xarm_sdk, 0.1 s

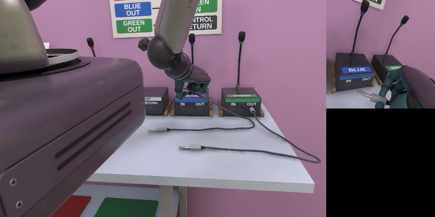R 591 -50 114, 41 19 -89, 82 -51 26, 1, tips 18 34 106, 19 57 107, 7 45 63, -10 43 56, -22 42 51. Base. Camera -139 -214 328, 90 30 -32, 30 -95 -5
arm.set_servo_cartesian([590.6, -49.9, 113.9, 163.6, -21.2, 64.0])
arm.set_gripper_position(12)
arm.move_thumb(17.9, 34.4, 105.8)
arm.move_index(19.3, 56.8, 107.5)
arm.move_middle(6.7, 44.7, 62.6)
arm.move_ring(-10.0, 43.3, 55.8)
arm.move_little(-21.8, 41.7, 50.8)
base.move(0.0, 0.0, 0.0)

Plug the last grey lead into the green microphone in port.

arm.set_servo_cartesian([590.7, -89.2, 121.2, 162.8, -20.8, 46.3])
arm.set_gripper_position(0)
arm.move_thumb(19.9, 51.8, 95.8)
arm.move_index(21.6, 40.3, 97.3)
arm.move_middle(6.7, 44.5, 62.9)
arm.move_ring(-10.3, 42.7, 56.0)
arm.move_little(-21.4, 41.7, 50.8)
base.move(0.1, 0.0, 0.0)
